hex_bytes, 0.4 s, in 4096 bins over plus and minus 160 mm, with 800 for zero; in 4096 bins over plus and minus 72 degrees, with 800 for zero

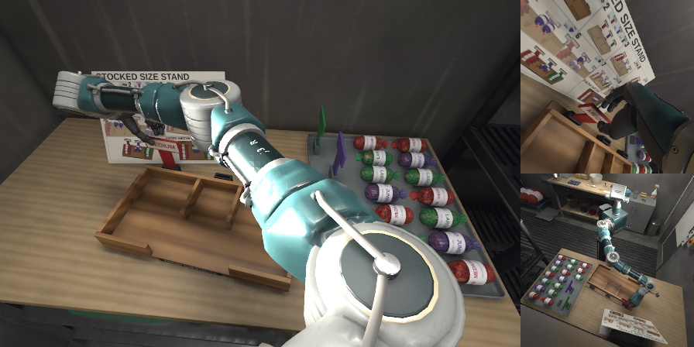R -299 471 563, 34 94 -6, 22 -1 98, 26, tips 15 26 124, 24 67 125, 6 67 125, -10 40 66, -21 39 59. Base. Head -55 48. Camera 1476, 0 75 67, 100 0 0

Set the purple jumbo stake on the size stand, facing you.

50B8B368A7A2837700BAF800800800800800800800800800800800800800800800800800800800800
